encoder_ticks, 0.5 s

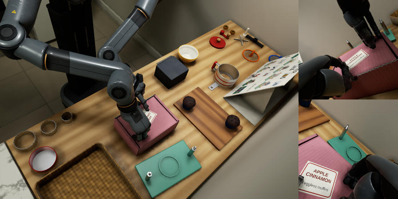R joints 39 64 -47 94 57 -63 44, 630 -319 94, -18 7 -98, 98 -9 -19, 26, tips 17 26 124, 25 68 124, 6 68 124, -14 68 121. L joints 79 -5 -101 68 29 -81 118, 546 -221 64, 28 2 -96, -95 -14 -28, 0, tips 36 -77 94, 30 -110 121, 6 -41 64, -13 -37 60. Torso joints 727. Base. Camera 820 -636 819, -26 51 -82, 78 62 13
2497,2773,1518,3118,2697,1331,2549,26,17,26,124,25,68,124,6,68,124,-14,68,121,2942,1990,902,2822,2376,1129,3395,0,36,-77,94,30,-110,121,6,-41,64,-13,-37,60,727,0,0,2048

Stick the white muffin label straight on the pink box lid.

2495,2770,1515,3113,2701,1329,2549,26,17,26,124,25,69,125,6,69,125,-15,69,121,2955,1989,926,2843,2391,1093,3380,0,36,-77,94,29,-104,123,6,-41,65,-13,-37,60,727,0,0,2049
